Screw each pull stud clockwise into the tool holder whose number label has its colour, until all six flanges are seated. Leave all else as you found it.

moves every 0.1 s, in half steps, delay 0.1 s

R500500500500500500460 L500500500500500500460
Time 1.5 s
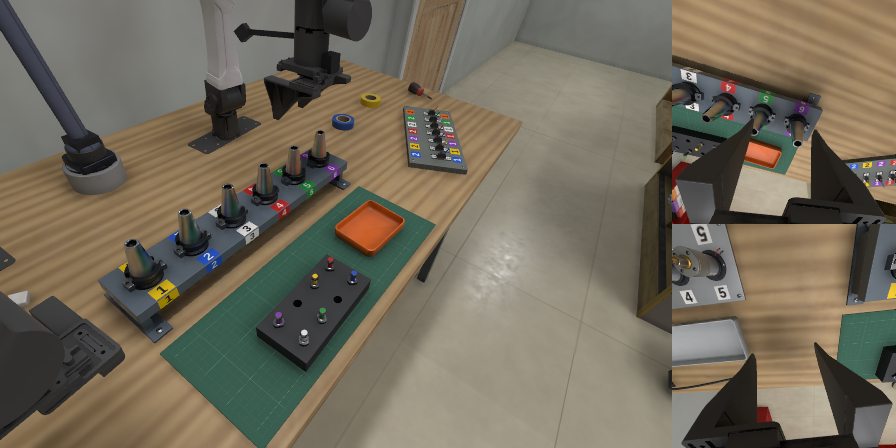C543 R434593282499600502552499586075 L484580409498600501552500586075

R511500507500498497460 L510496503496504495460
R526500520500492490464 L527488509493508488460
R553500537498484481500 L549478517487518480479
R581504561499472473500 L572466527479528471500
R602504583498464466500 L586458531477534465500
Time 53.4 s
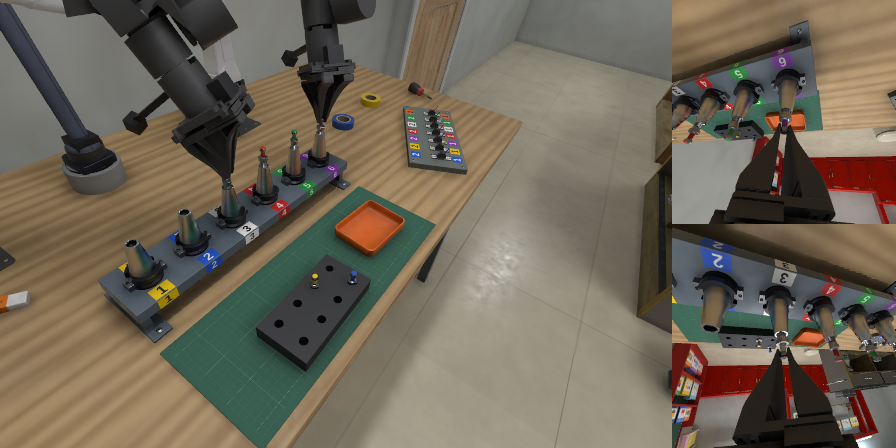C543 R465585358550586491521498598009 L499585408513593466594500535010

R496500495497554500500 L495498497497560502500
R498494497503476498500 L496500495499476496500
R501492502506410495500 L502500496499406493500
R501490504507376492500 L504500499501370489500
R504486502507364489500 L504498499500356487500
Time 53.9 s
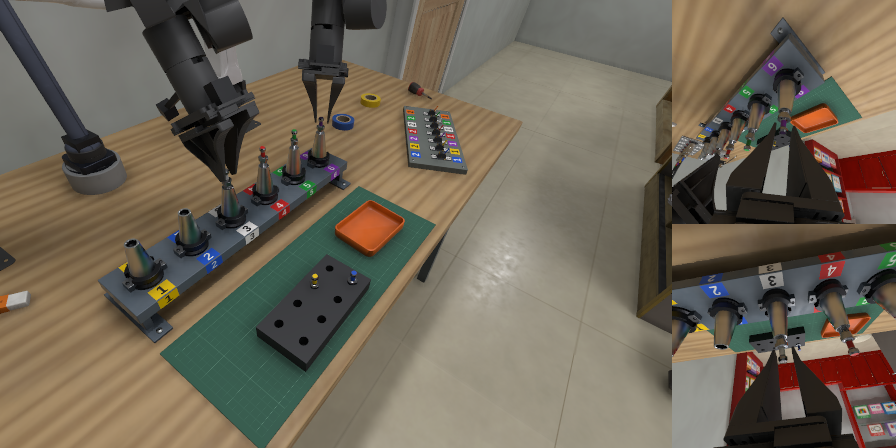C543 R464586358544587478546499589020 L499585408501593464600502508021

R504486505507360487500 L504498499500350487500
R502490506510360490500 L506496501499348486500
R501496507509360493500 L507494502502350486500
R499496506509362493500 L508494504500350484500
R499496506511364491500 L508492504502354486500
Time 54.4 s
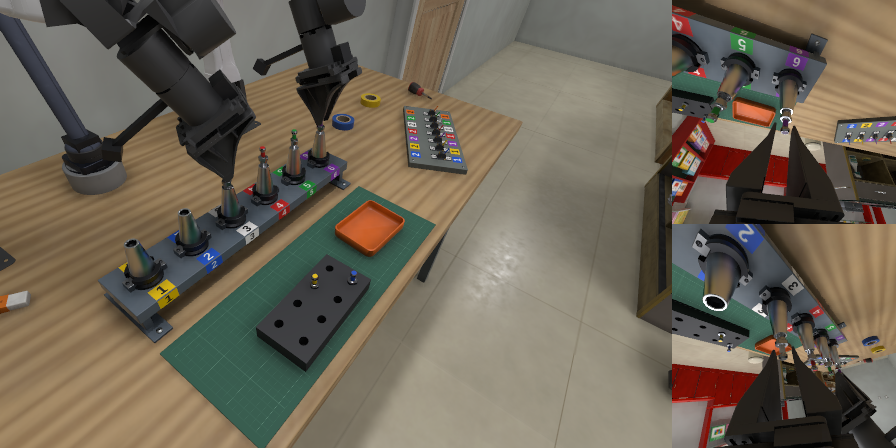C543 R464585359543584532448494585020 L500585409538592489540494592021

R502496506511374491500 L508492501503364485500
R501496504512394493479 L507492502502384486480
R501494507506454495500 L502498503501448492500
R498494507500518497500 L502500503498518501500
R501496502496576501500 L502502499498582507500
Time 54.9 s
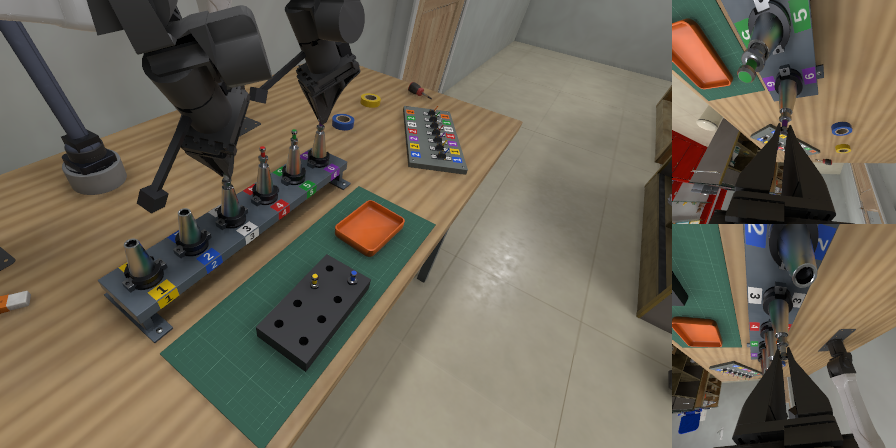C543 R463584360509581558402495521009 L501584410538589526454494589010

R503498498494610502500 L501504494496620508500
R505498496494630502500 L499504493495640509500
R505498493494638502500 L498504491495646509500
R505502493492640503500 L498502491495648509500
R502504493491640505500 L497500492496648511500
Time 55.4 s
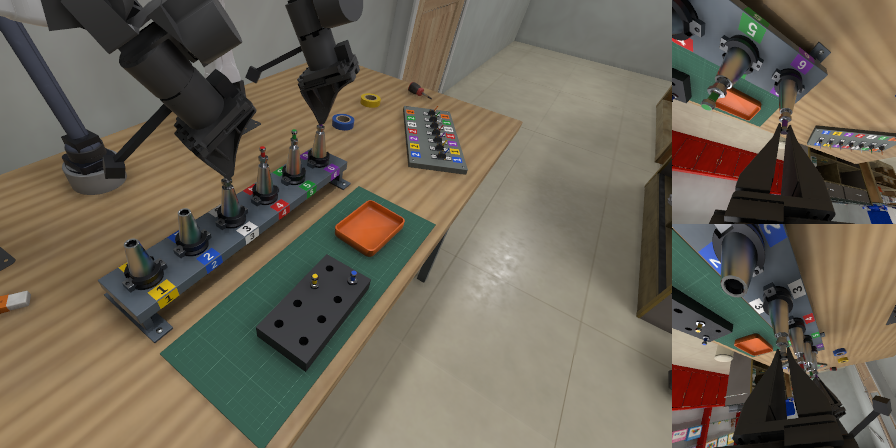C543 R464584360542584535442495581009 L500585409539592493532494595010

R499504493491640505500 L495498494493650511500
R499502493491640505500 L496498495494652512500
R495502494491640505500 L495496497494650512500
R495500494492626503511 L494496499495634509511
R496496495497554500500 L496498498497558502500
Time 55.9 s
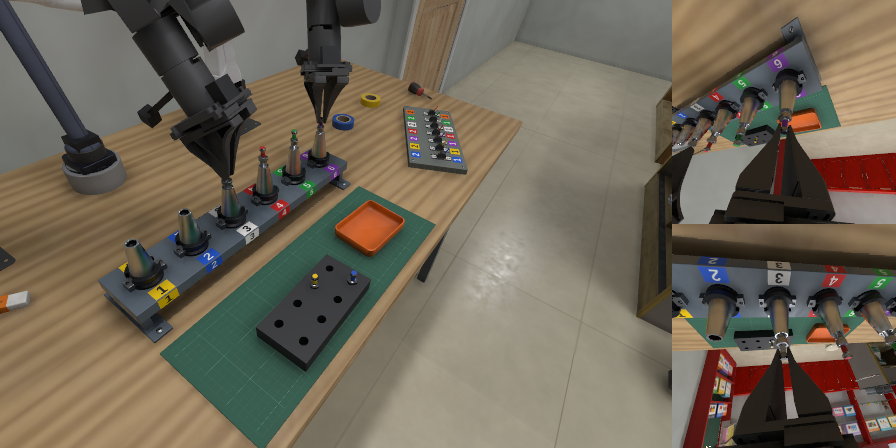C543 R465585358546586479541500591009 L499585408503593464599502513010

R500494497503474498500 L499500496499474496500
R501494504506408495500 L503500495501406492500
R499490506507376492500 L504500499501372489500
R502484503508364488500 L502498499500356487500
R502484503507360487500 L506496501500350487500
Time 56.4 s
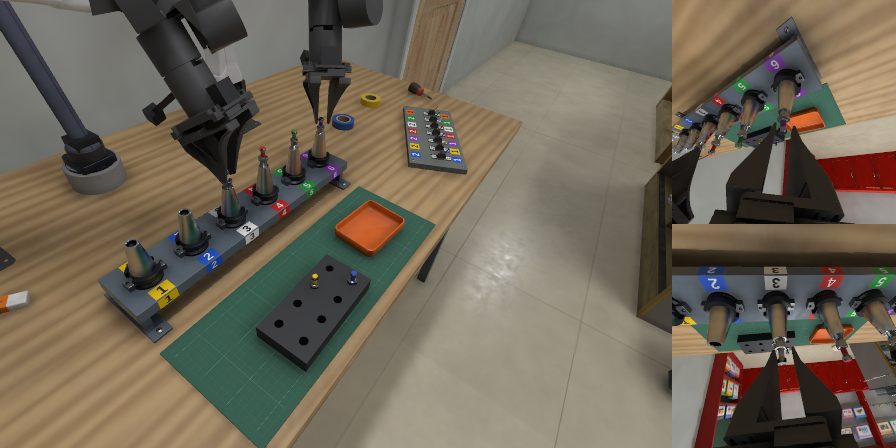C543 R464586358548587488528498596020 L499585408510593465596500527021

R504490505508360488500 L507496502500348487500
R501496507509360493500 L508494504502348486500
R499496506509360493500 L507494502502350483500
R499496506509364493500 L505494503503354485500
R504496505511374491500 L507494499502364486500
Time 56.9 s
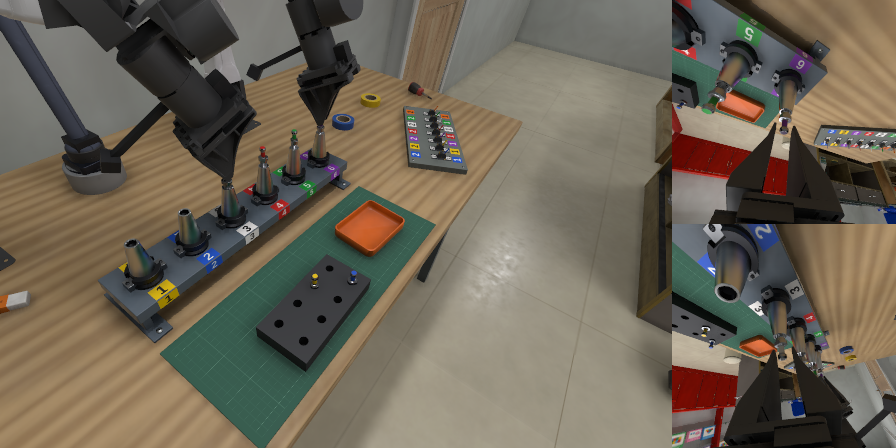C543 R463584359536584541432493573020 L500584409541591499518493598021

R501496504512394493479 L506494501502384486480
R501494504506454495500 L505496503499448493500
R499492506500518497500 L504498502497518500500
R501496502496576501500 L504500499497582505500
R503498498494612502500 L502502493496620508500
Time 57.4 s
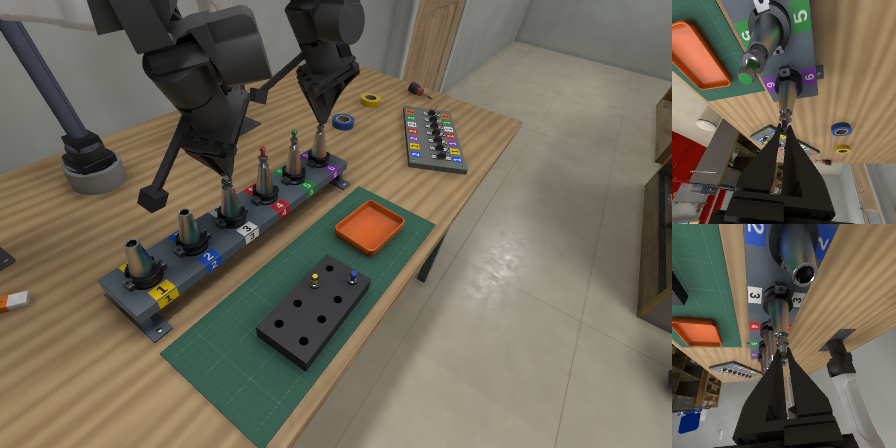C543 R463584360510581558403495525009 L501584410538589525458493590010

R505498496494630502500 L501502492495638509500
R503498495494636502500 L500502490495646509500
R504502492492640503500 L500500490493650511500
R502504493491640505500 L498498491493650511500
R499504493491640505500 L497496492492650509500
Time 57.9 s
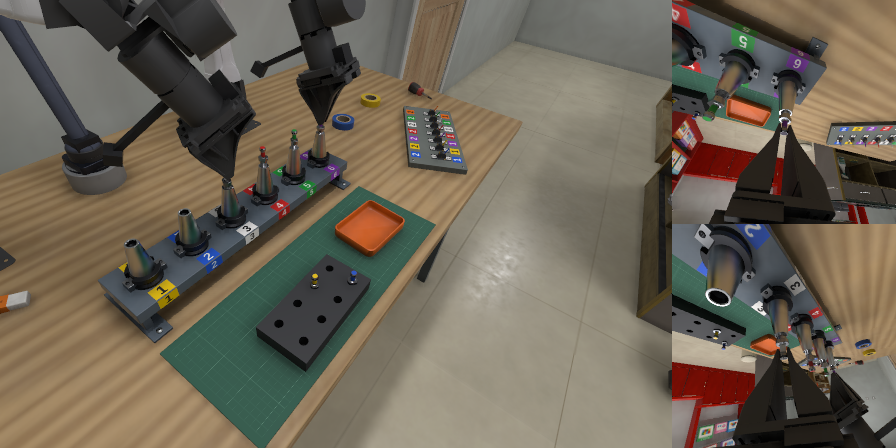C543 R465585359549585519470496595009 L500585409531593481561496579010

R497502492491640505500 L496496495492650509500
R495502494491638505500 L495494497493648511500
R493500495492630503500 L496494498493640511500
R493500498494592502500 L497494500493598508500
L499496498
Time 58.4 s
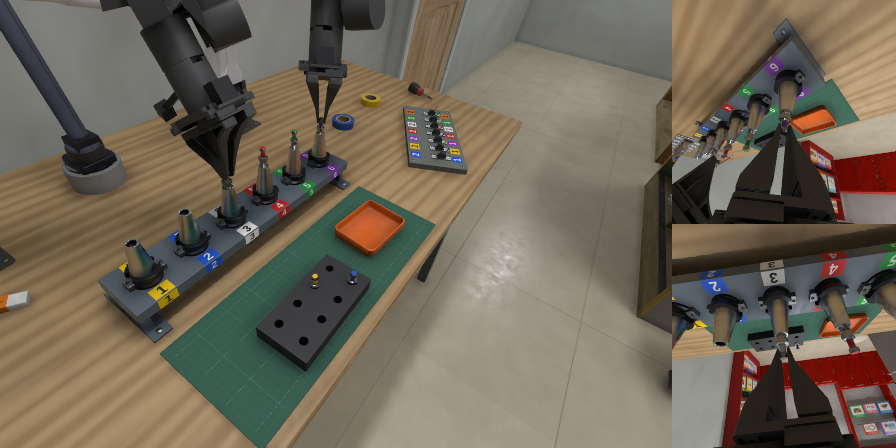C543 R464585357541586470558501581009 L499585408494593464600503493010

L502496499497516502500
hold
hold
R501496502502464499511 L500498497500462497511
R504492502505426496500 L502498496502422493500
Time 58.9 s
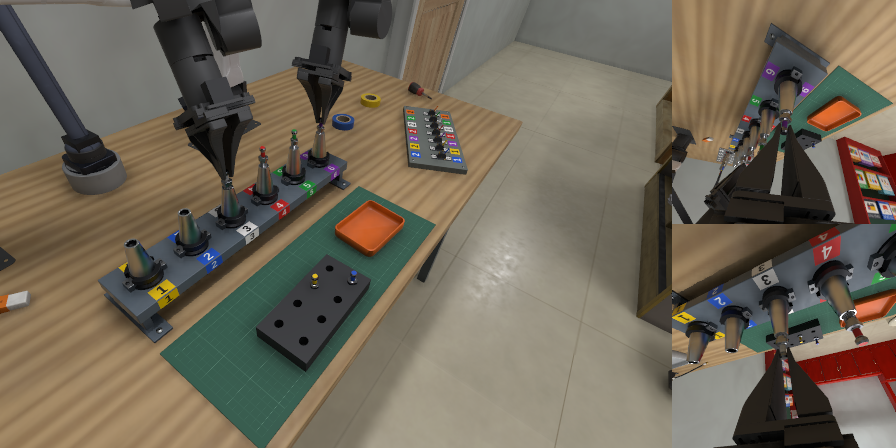C543 R464585357534586462573501568009 L498585408485593466595505471010

R502492503508388494500 L502498496501382489500
R502486503508370491500 L503498498500362487500
R503486500508362488500 L503498498499354486500
R502488503508362488500 L506498498499352486500
R499494506508360491500 L506496501502350486500
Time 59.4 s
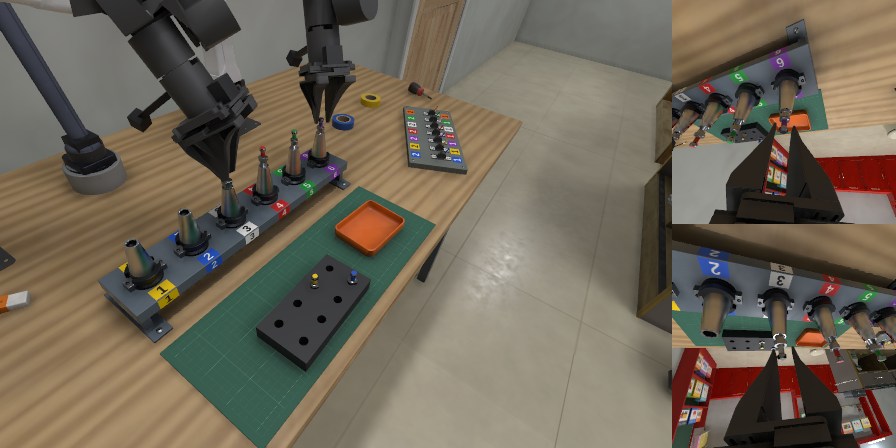C543 R465585358551586499507496600020 L499585408518593469588499548021

R498498507507360492500 L507494502502350486500
R498498507508362491500 L505494503500352484500
R499496506511366491500 L507494502500354484500
R504496505512374493500 L508492501503362485500
R502496503512394493480 L507494502503384488480
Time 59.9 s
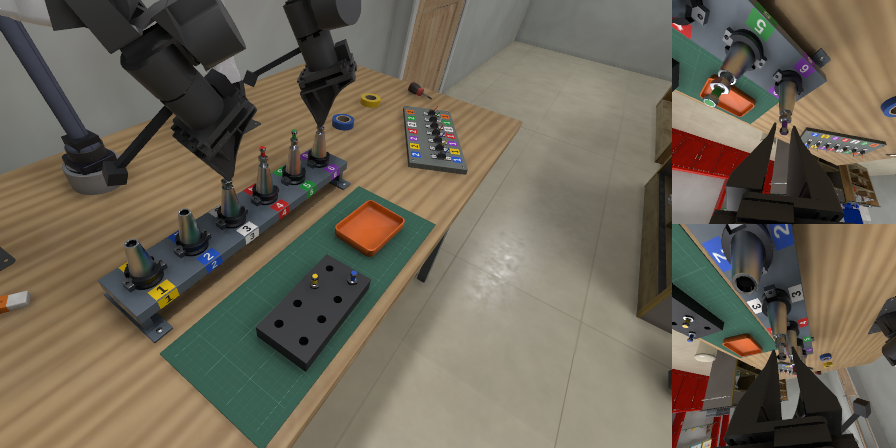C543 R463584360528583548419494558020 L500584409542590507497493600021

R501496504506454495500 L504496502502448493500
R499494506500518497500 L502500503497518500500
R503496500496576501500 L502502499498582507500
R505498496494610502500 L501504494496620508500
R506498495492630503500 L499504493495640509500
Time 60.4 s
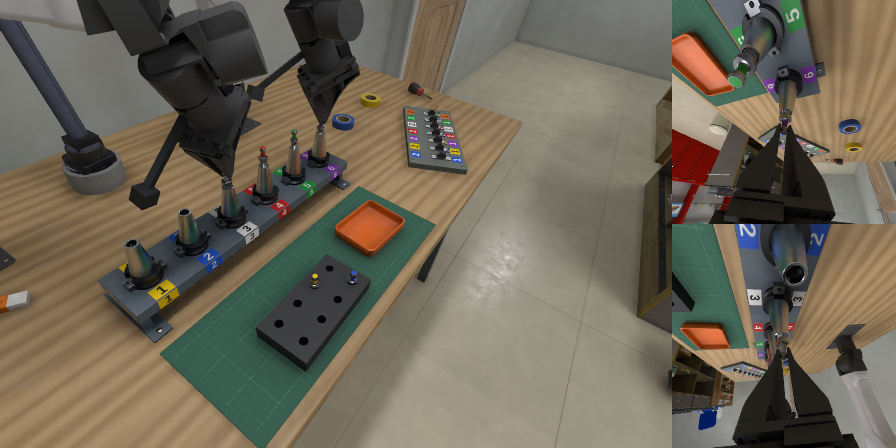C543 R463584360517581556407494536009 L501584410540589520470493595010

R505498493492638503500 L498502491495646509500
R505500493492642503500 L498500491495650509500
R504504492491640505500 L498498491496650511500
R501502492491640502500 L497496492493650511500
R499502493491640505500 L496496495493650511500
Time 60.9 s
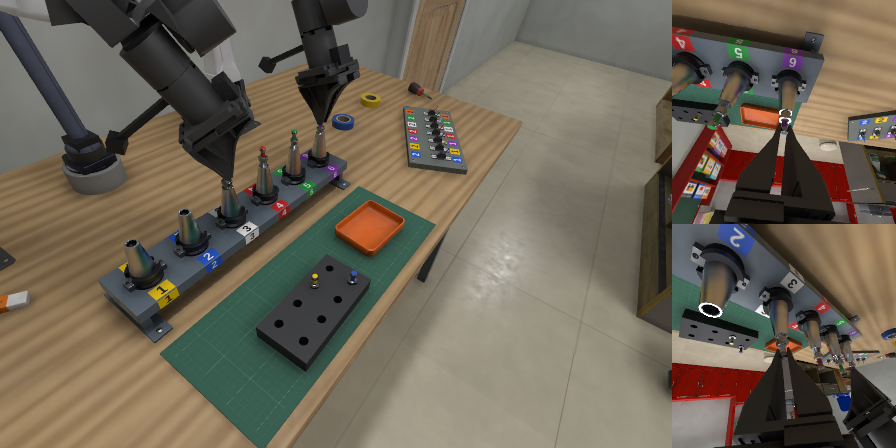C543 R465585359550586514480496598009 L500585409529593477569497572010

R497502492491638505500 L495494497493648511500
R495500494491624502511 L494494499495634509511
R496496495497556500500 L496496498497560502500
R500492497502474496500 L498498497499474496500
R501492504506408495500 L502500496499404493500
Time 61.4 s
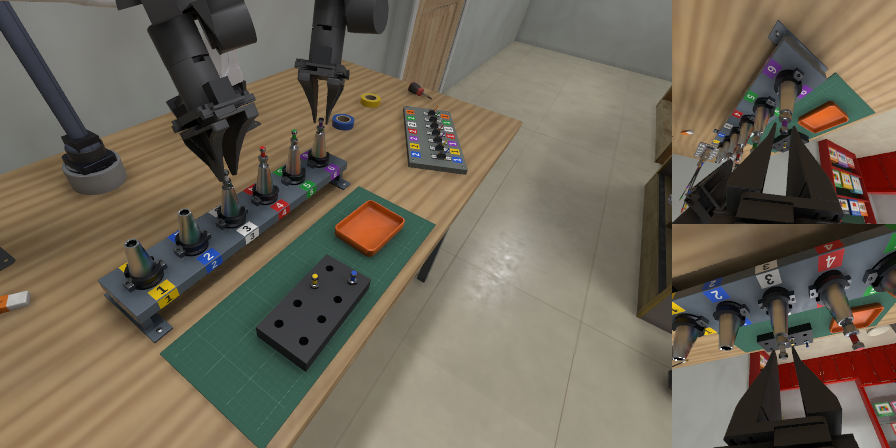C543 R464585357539586467564500577020 L498585408491593464599503484021

R499490506507376492500 L504500499501372489500
R502486503507366489500 L504498499500358487500
R504486502507360487500 L504496499500352487500
R504490505510360490500 L506494501499350486500
R501496507509360493500 L508494501502350486500
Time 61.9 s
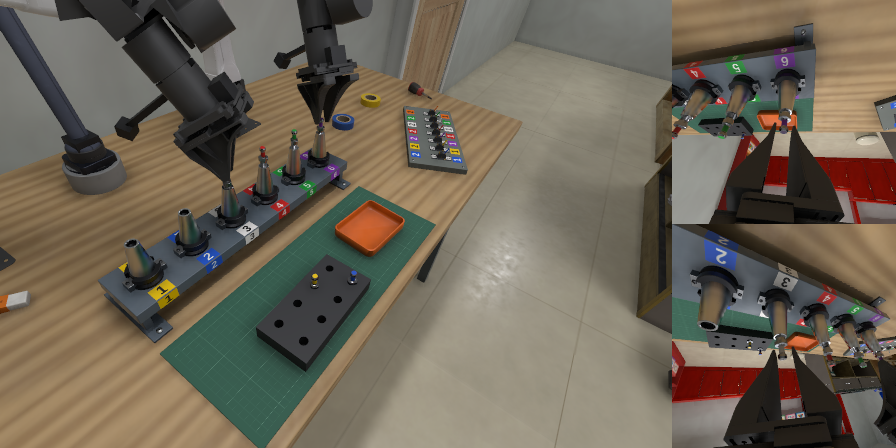C543 R464585359550586510487496599020 L500585408526593474576497565021

R499496506509364493500 L507494502500352484500
R501496507511366491500 L507494502502354486500
R504496505511374491500 L507492502502362486500
R501496504511394491479 L507494502502384486480
R499494506506454495500 L505496503501450492500
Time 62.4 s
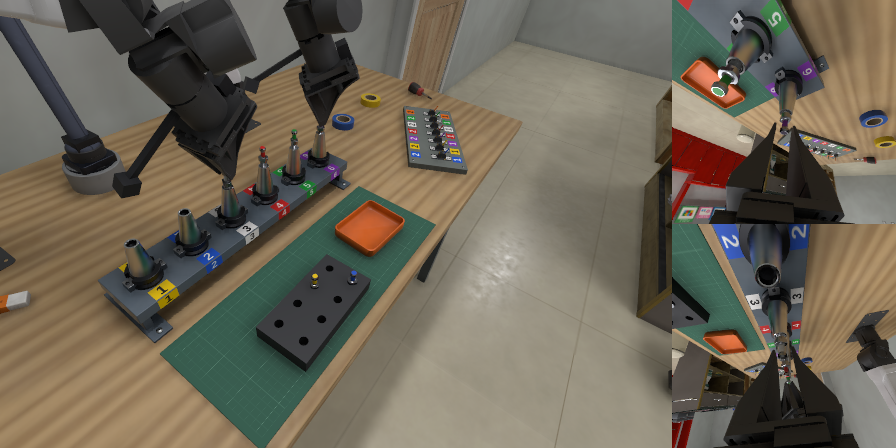C543 R464584360515582556406494533020 L500584410540589520467493594021

R497494505500520497500 L502500503500520500500
R501496502497578502500 L502504499499582506500
R503498498494612502500 L501504494496620508500
R503498495492630503500 L499504493495638509500
R502498493492636503500 L499504493495646509500
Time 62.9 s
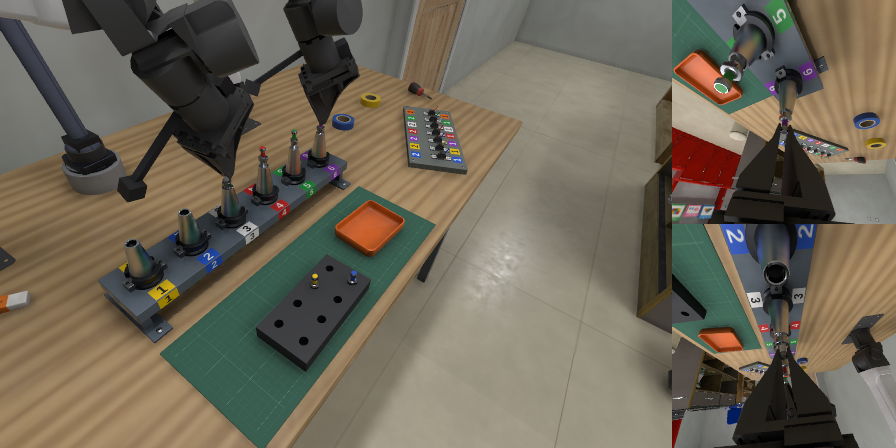C543 R464584360526582551415495552009 L501584410542590511488493599010

R502502493494640505500 L498502491496650511500
R499504493492640506500 L498498494496650511500
R498504491492640503500 L496498495495650509500
R497502492491642505500 L496498495493652511500
R495502494491638505500 L496496498494650512500
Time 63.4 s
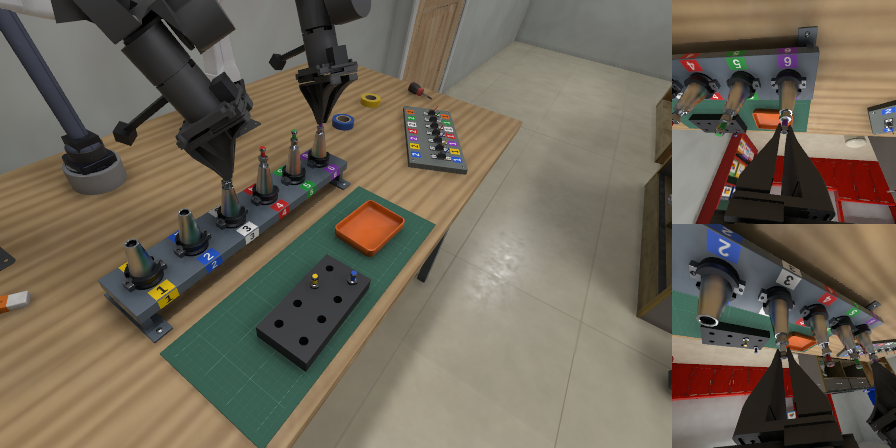C543 R465585359552586502501497600009 L500585408521593470583498555010

R492502493492624503511 L494496499495634509511
R495498497497554500500 L496498498497558502500
R499494498503474498500 L499500496500474497500
R501492504505410496500 L503500495501404492500
R499490506508376494500 L504500499501370489500
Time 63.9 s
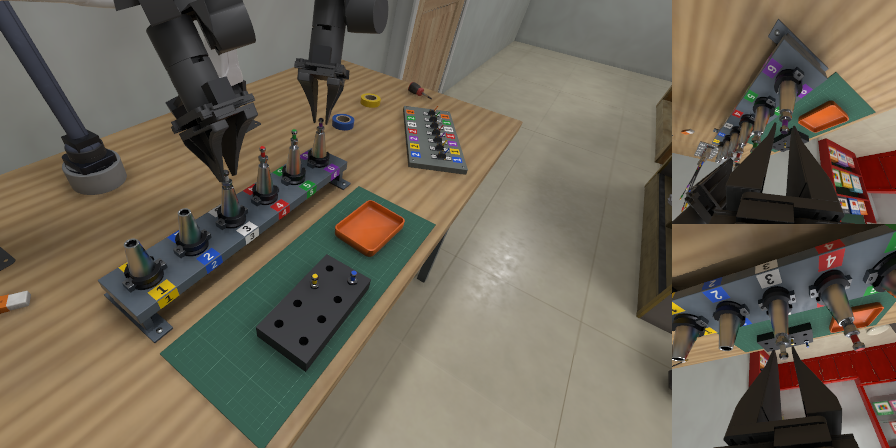C543 R464586357543586473553500585020 L499585408497593463600503499021

R502486503507364489500 L503498500500356487500
R504486502508360488500 L506496501500350487500
R502492506508360488500 L508496501502348486500
R501496507509360493500 L507494502502350486500
R498496507511362491500 L507494502502352483500
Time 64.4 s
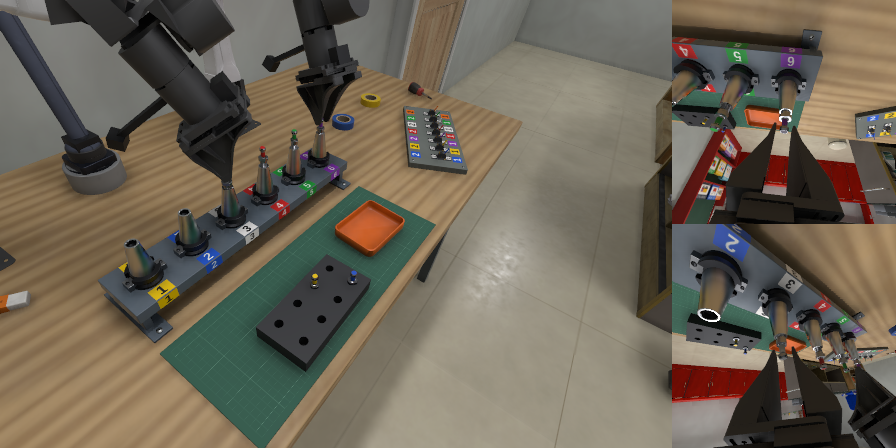C543 R464585359547585522467495594020 L500585408533593482558496581021

R499496506511364491500 L505494503500354484500
R504496505511374491500 L507494499502364486500
R504496505509396493479 L506494501502386486480
R501494504505454496500 L504496502502448493500
R499494506500518497500 L504500502497518500500
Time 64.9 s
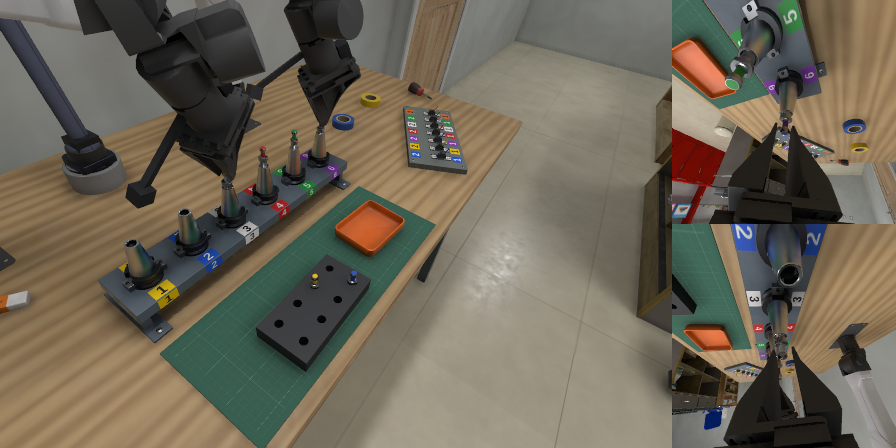C543 R463584360511581557404495526020 L500584410539589524460493591010

R501496502497576502500 L502502499498582507500
R503498498494612502500 L501504494496622508500
R502496499494630502500 L499504493495640509500
R506494495494636499500 L499502493495646509500
R506498495493640501500 L498500491495650509500
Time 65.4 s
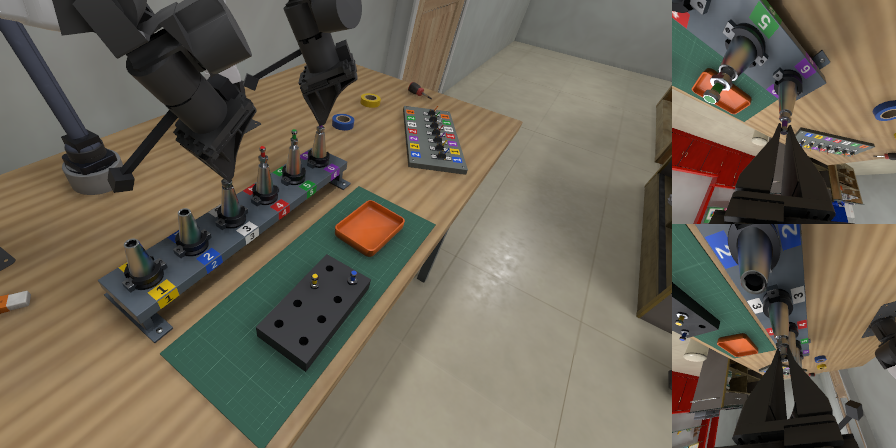C543 R464585360533584544427494568009 L500585409542591502509493599010

R503500495491640502500 L498496491495650509500
R501500494491640502500 L497496492493650511500
R498500494491638502500 L496494495493650511500
R497498492491638505500 L495494497494650512500
R495498494491630505500 L494494499493640511500
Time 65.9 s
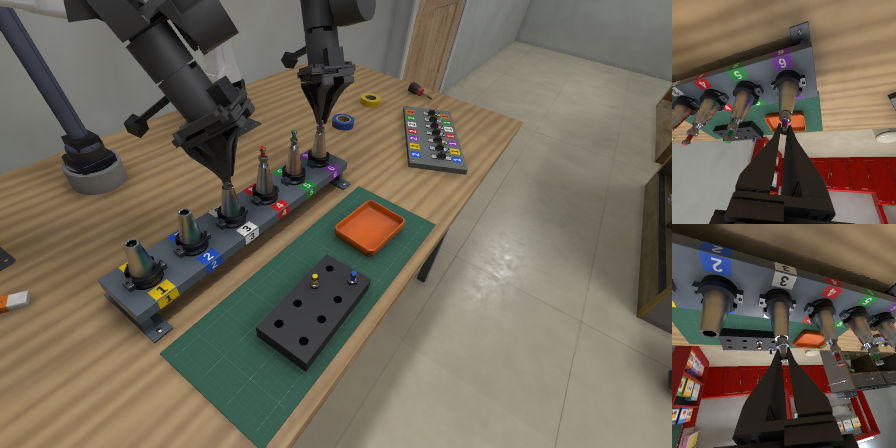C543 R464586358550586491522498598009 L499585408512593466594500535010

R496498495491592502500 L497496500495598507500
L500496500495550504500
hold
hold
R503492500502464496511 L500500497500462497511
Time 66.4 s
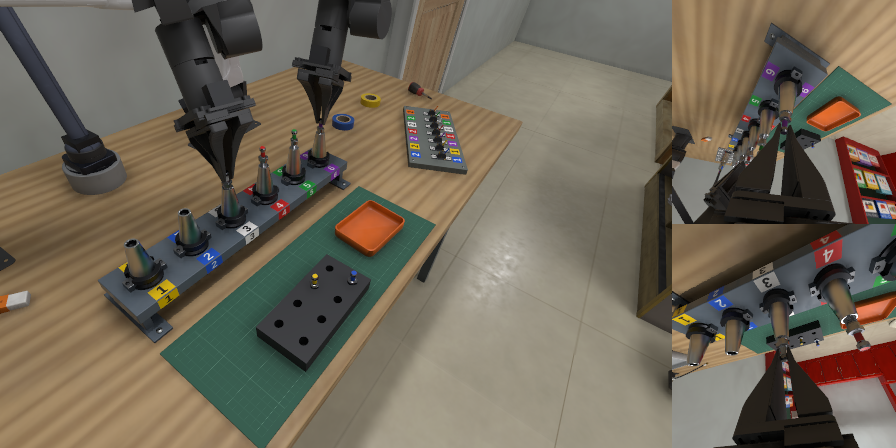C543 R464586357533586462573502568009 L498585408485592465596505471010

R504488499506426495500 L500502497502420493500
R504486502509390493500 L503504498501382489500
R504484502508372491500 L503500498501364489500
R504484502507364487500 L505498496500356487500
R504486505507360487500 L507496499500352487500
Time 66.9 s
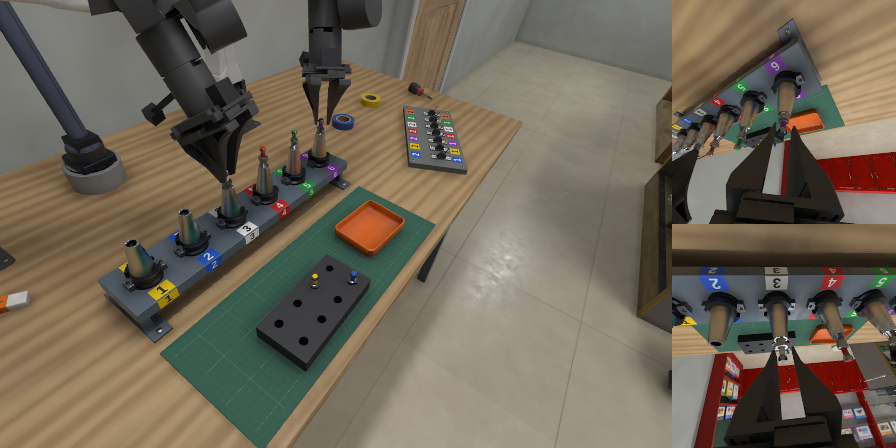C543 R464586358548587488528498596020 L499586408510593465596500528021

R502492506507360489500 L507496502502352486500
R501496507509360493500 L507494502502352486500
R499496506511362491500 L507494502502352483500
R499496506511366491500 L505494503502354483500
R502496506511376491500 L507494502503366485500
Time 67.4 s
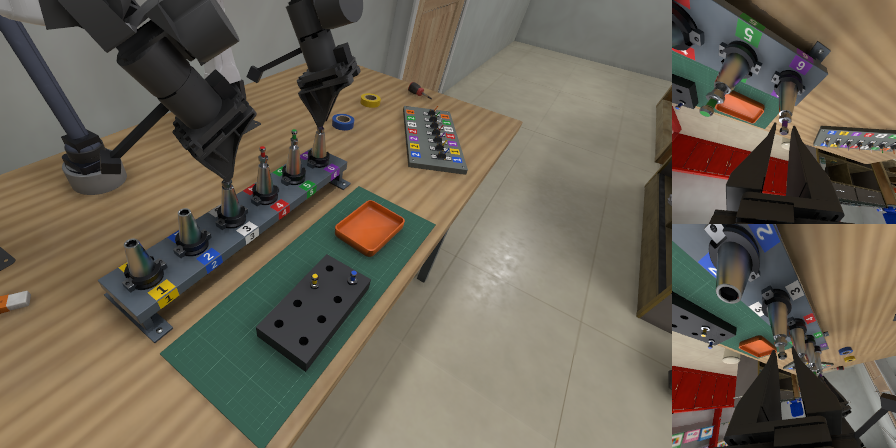C543 R463585359535584541431493572020 L500585409541591499517493598021

R502498506511394494479 L504494502502386486479
R501496504506452495500 L504496502499448493500
R501494504500518497500 L502500503498518501500
R501496502496576501500 L503502500498580507500
R503498498494612502500 L501504494496620508500
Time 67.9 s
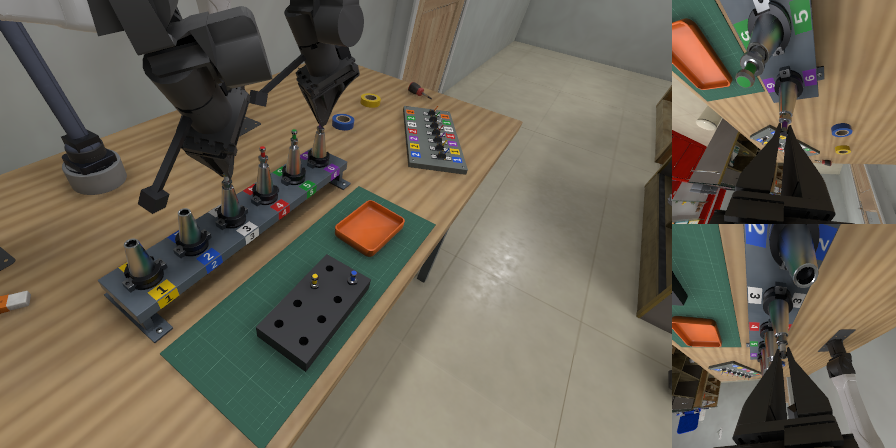C543 R463584360510581558403495524009 L501585410539589525457493590010

R503500495494630502500 L499504493495640509500
R505500493494638502500 L499502493495646509500
R504502492492640503500 L499500493495648509500
R503506490492640506500 L499498493494650512500
R499506493491640505500 L498496494493650511500
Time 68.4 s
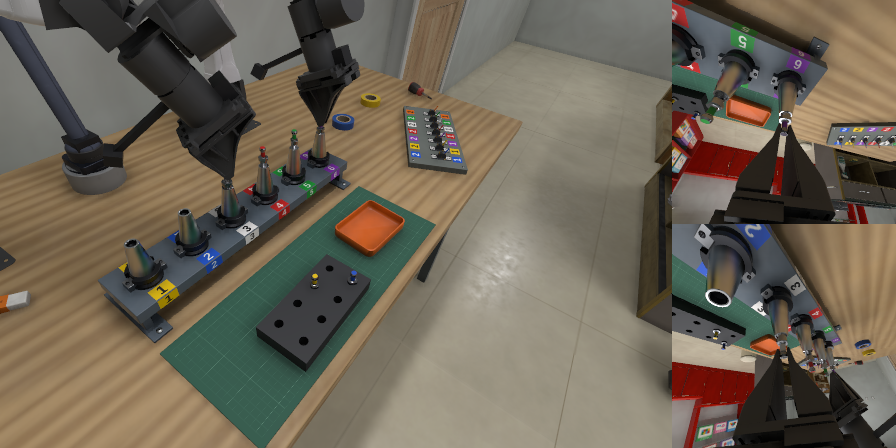C543 R465585359547585525460495592009 L500586409535592484551495586009

R497504492491640505500 L496496495493648511500
R495504494491640505500 L496494498495648509500
R495502494492624503511 L496496498495632509511
R496498495498554501500 L496496498497558502500
R499494498503474498500 L499498498499474496500
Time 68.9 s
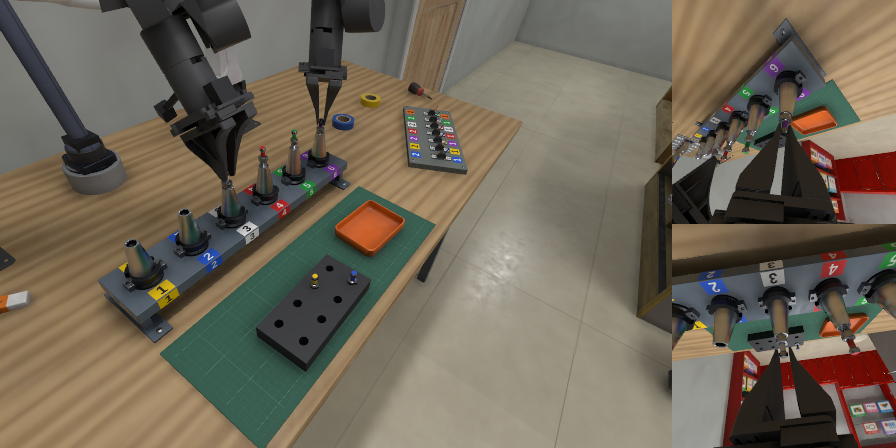C543 R464585357542586470558500582020 L499586408494593464600504493016

R498494504505408496500 L502498499501404492500
R499490506507376492500 L504500499501370489500
R502486503507364489500 L503498498500356487500
R504484502507362487500 L504496499499352486500
R502490506507360489500 L506496501500350487500
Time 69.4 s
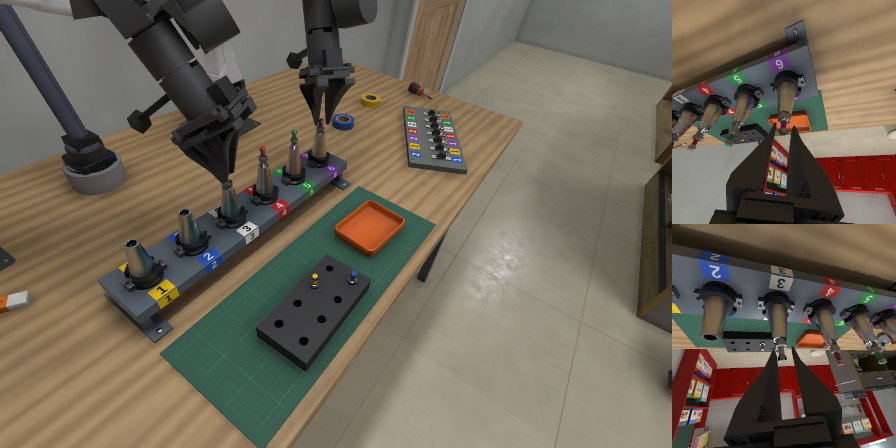C543 R464586358550586499508497600020 L499586408518593469588498548020

R501496507509360493500 L507494502502350486500
R499496506509362493500 L507494502500352484500
R501496504512364493500 L507494502503354485500
R504494505511374491500 L508494501503364485500
R501496504512396493480 L506494501502386486480
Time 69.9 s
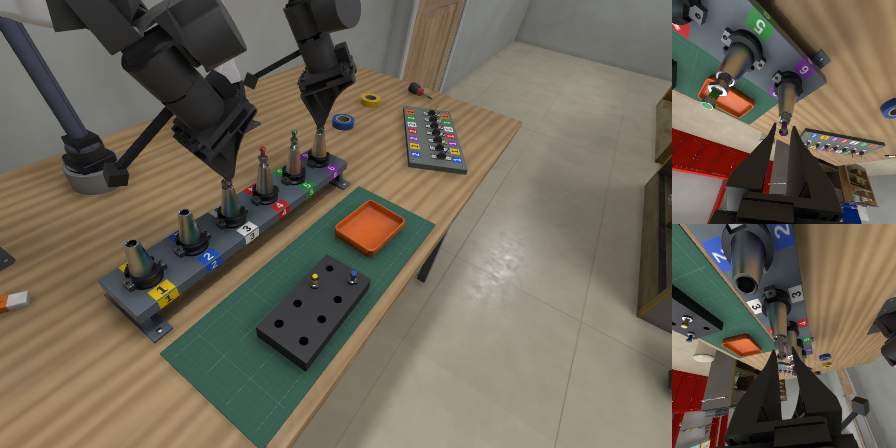C543 R463584360523582552413494549020 L500585409542590513485493599020

R499494506506454495500 L504496502499450493500
R498494504499520498500 L502500503498518501500
R503498500496576501500 L503502498498580507500
R503500498494612502500 L501502494495620509500
R505500496494630502500 L501504492495640509500
